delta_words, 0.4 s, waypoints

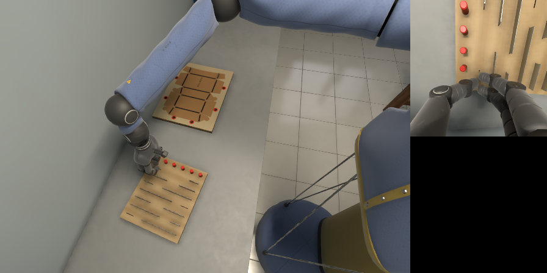R -239 852 372, -1 100 0, -37 0 -93, 0, tips 0 -11 176, 15 9 177, -15 8 178. Base. Camera 904, -3 86 50, 100 4 0

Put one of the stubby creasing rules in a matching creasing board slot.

R right 5 up 24 away 37 ccw 11 tipleft 1t500509496i500495498m500493497 B500500500
